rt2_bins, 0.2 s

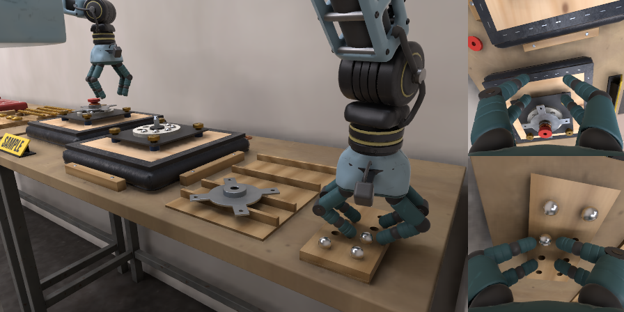R 244 -566 9, 14 2 -99, -17 98 -1, 23, tips 18 -19 109, 19 20 108, -19 19 109, -19 -19 109. L 402 224 150, 0 0 -100, -98 21 0, 49, tips 18 33 131, 19 -33 131, -19 -33 131, -19 33 131. Base. Camera -182 -669 255, 76 58 -30, 60 -80 -3

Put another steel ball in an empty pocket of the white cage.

0 128 129 128 129 129 130 221 128 130 128 128 126 128 128 126 128 128 130 128 128 128 128 128 128 128 143 128 128 128 128 128 128 128 128 128 128 128 128 128 128 128
